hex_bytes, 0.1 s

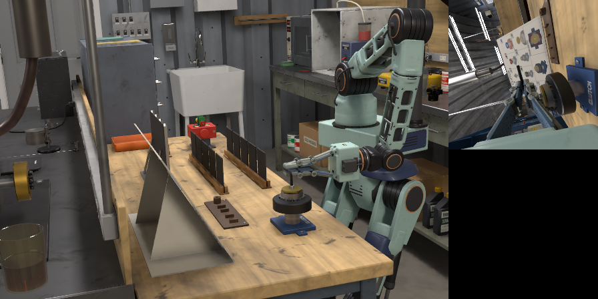R 157 436 1484, -97 1 -24, 1 100 0, 6. Base. Camera 1419, -1 24 97, 100 5 0

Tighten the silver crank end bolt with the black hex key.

7FF8097FE800800800FFF800800800
